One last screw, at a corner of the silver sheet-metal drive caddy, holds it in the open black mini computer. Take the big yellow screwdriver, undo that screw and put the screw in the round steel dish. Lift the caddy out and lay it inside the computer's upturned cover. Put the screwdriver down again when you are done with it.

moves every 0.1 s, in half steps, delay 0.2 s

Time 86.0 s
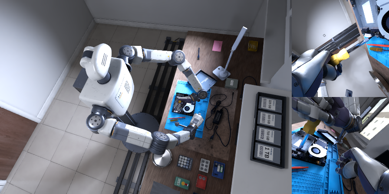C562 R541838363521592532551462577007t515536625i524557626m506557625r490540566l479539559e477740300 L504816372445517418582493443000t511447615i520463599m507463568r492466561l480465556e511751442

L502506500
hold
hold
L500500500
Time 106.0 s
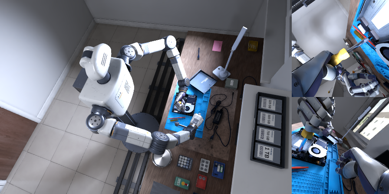C562 R541838363521592532551462577007t515536625i524557626m506557625r490540566l479539559e477740300 L520819372547516413588493547000t510446614i520464598m506462568r492466562l479464556e497749477

L515506524499436496500e409562530
L511506523499440496500e407566516
L507506523500442498500e402570504
L507506525500442498500e402572492
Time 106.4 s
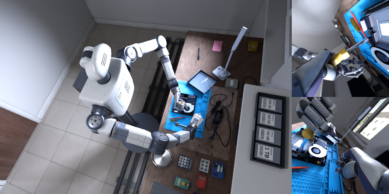C562 R541838363521592532551462577007t515536625i524557626m506557625r490540566l479539559e477740300 L526819378585516450552493585000t510446614i520464598m506462568r492466562l479464556e475763488

L506504530499432496500e410572475
L502506534502422498500
L496506535504416498500
L492506535504412499500
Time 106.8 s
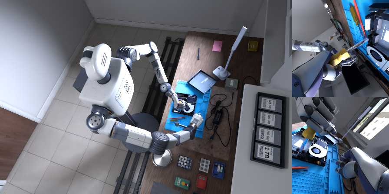C562 R541838363521592532551462577007t515536625i524557626m506557625r490540566l479539559e477740300 L528819385598516489512494599000t510446614i520464598m506462568r492466562l479464556e458776484

L486506536504412499500e452572405
L482508535504410499500e491558398
L480506531504410499500t502478486m499497495r498496497l499497498e516546391
L477506525504414499500m499497494r496496497l498497498e516540385
